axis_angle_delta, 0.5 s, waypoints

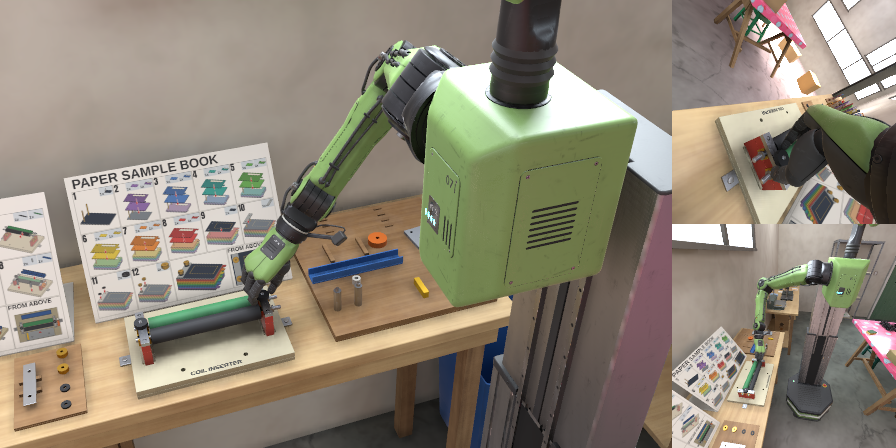R 259 -468 92, 16 -25 -96, 87 50 1, 18, tips 15 24 124, 15 70 125, 6 44 74, -10 40 66. Base. Camera 456 631 1052, -25 -77 -58, -95 31 -1

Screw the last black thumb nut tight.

position: 0.0 0.0 0.0; rotation: -0.13 -0.64 -0.76 0.1; gripper: 1.0; thumb: 0.0 0.3 0.0; index: 0.0 -1.0 0.0; middle: 0.0 0.0 0.0; ring: 0.0 0.0 0.0
base: 0.0 0.0 0.0
